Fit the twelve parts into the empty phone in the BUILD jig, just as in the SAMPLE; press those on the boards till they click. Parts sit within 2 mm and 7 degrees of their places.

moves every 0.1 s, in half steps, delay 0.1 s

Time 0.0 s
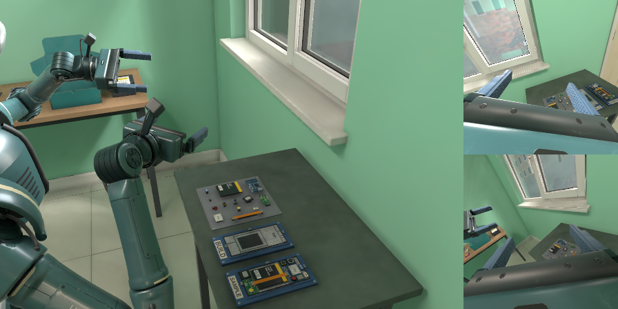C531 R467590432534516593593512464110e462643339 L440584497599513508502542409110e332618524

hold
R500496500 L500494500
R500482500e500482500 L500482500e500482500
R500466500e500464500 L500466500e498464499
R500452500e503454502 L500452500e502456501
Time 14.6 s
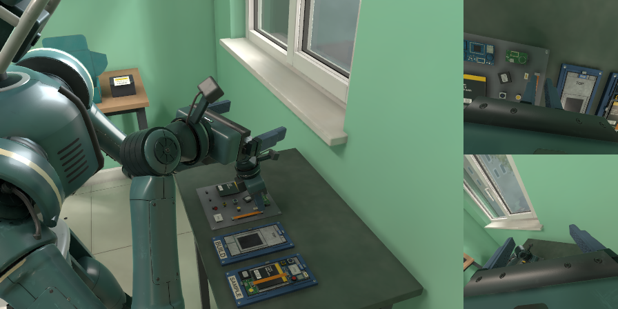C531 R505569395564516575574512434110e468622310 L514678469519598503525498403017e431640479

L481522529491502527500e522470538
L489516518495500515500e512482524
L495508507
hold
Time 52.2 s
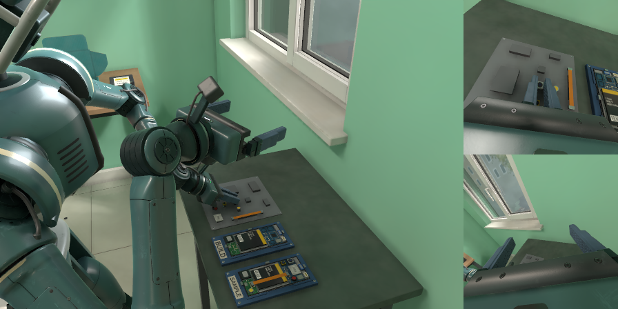C531 R505569395564516575574512434110e468622310 L498681480578558523529498404013e415614521

hold
L500488500
L502478498e505486507
L515472484
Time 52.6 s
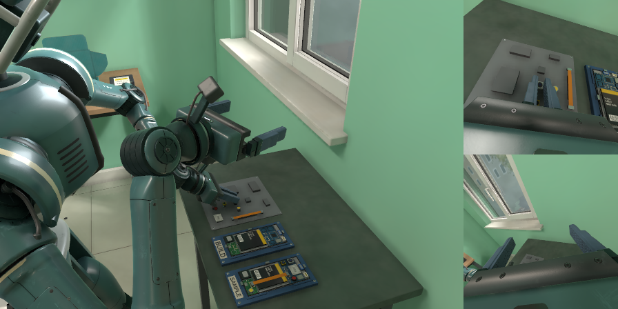C531 R505569395564516575574512434110e468622310 L498679480578558523529498404013e415613522

L531474465
L546476443
L557480431
L560490423500500498500
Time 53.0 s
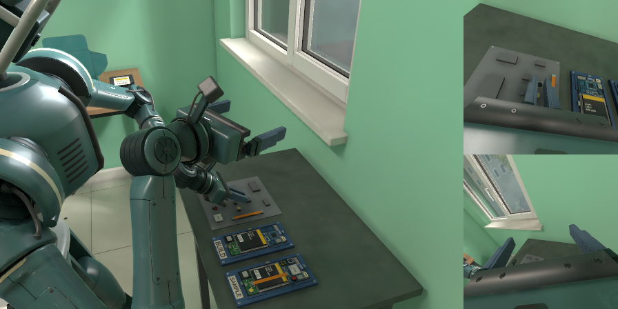C531 R505569395564516575574512434110e468622310 L507674469578558523529498404013e425616516

L562502424
L557510427
L550516436
L537520452
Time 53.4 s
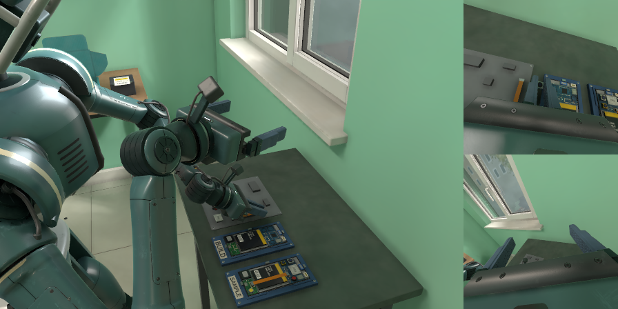C531 R505569395564516575574512434110e468622310 L520675454578558523530498405013e437622502

L526518468
L513512484
hold
hold
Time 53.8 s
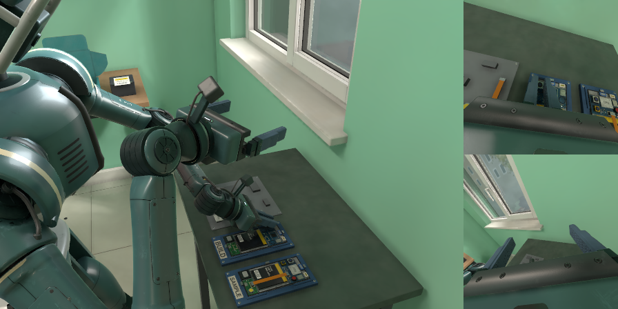C531 R505569395564516575574512434110e468622310 L523678449579558523529498404013e440624497

hold
hold
L498506498
L497510495500502502500
L496512497
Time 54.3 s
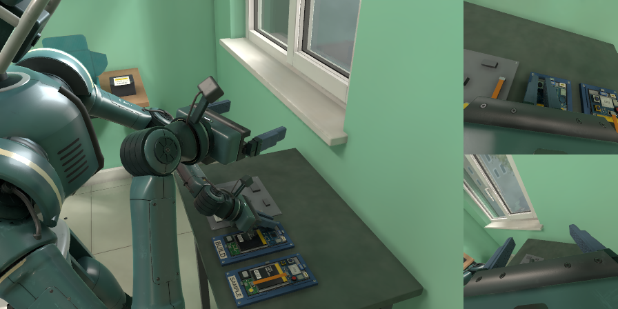C531 R505569395564516575574512434110e468622310 L523679449578558522529498404013e440624496

L498508500
L500510502
L498512502
L495516503502498502500
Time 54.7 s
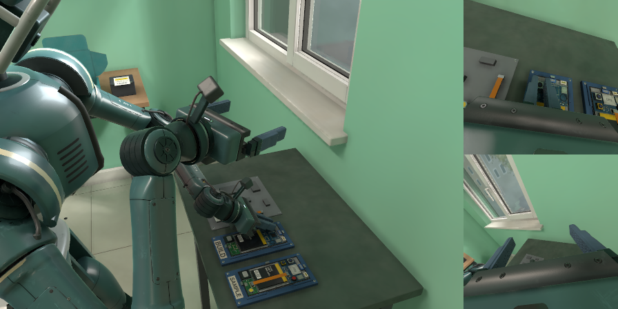C531 R505569395564516575574512434110e468622310 L523680449579558522528497404013e439625496

L495516503501498504500
L495518505
hold
L497510504499500504500
L500502500e506492501
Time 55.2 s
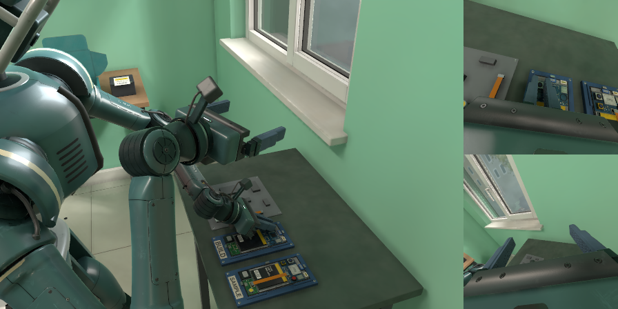C531 R505569395564516575574512434110e468622310 L523680449579557522529498404013e439625496

L500500500500500502500e506492501
hold
hold
hold
L500500500500500500510
L500500500500500500506
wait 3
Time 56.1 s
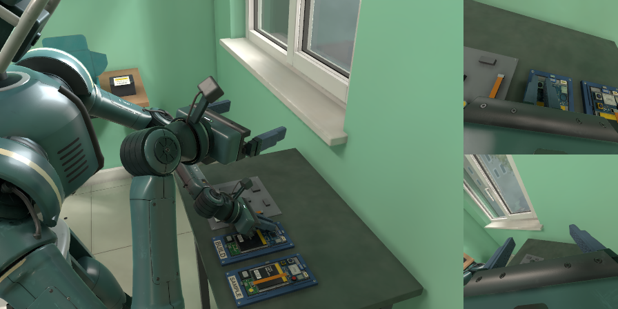C531 R505569395564516575574512434110e468622310 L523680449578558522529498404013e440624496

hold
L500498500
L502488500
L498478502
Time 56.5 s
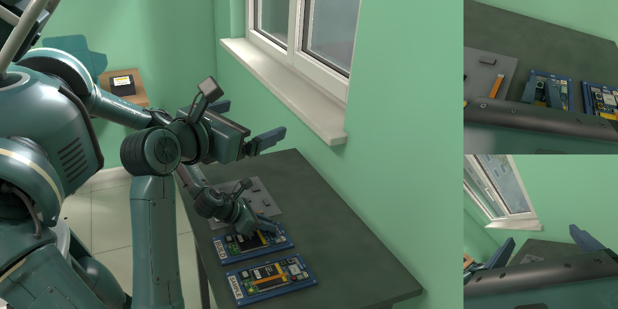C531 R505569395564516575574512434110e468622310 L523680449578558522529498404019e440623497

L478472508
L454474516500500500520
L431480524
L412486529
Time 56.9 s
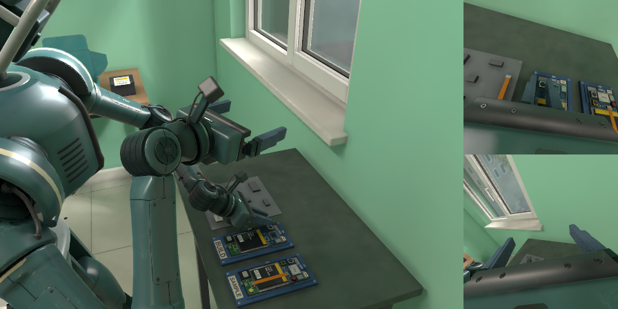C531 R505569395564516575574512434110e468622310 L514674452578558522528498404028e435621504

L403496532500498500500
L403506532
L409516531
L420520527
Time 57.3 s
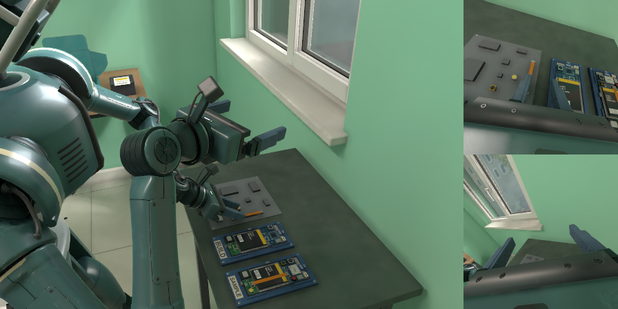C531 R505569395564516575574512434110e468622310 L493675459578558522529497404039e423621513

L440520520
L459520513
L480512509
L493504503
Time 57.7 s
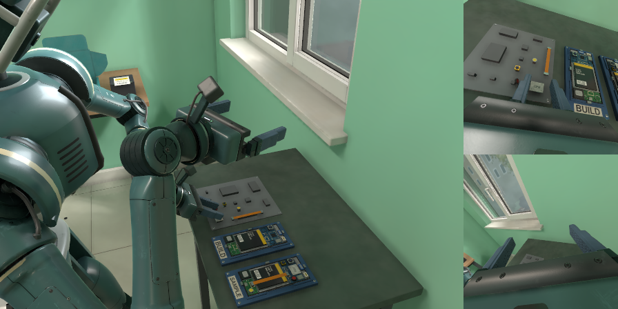C531 R505569395564516575574512434110e468622310 L484679462578558522529497404039e416621516

hold
hold
L500510498500500502500
L500520498
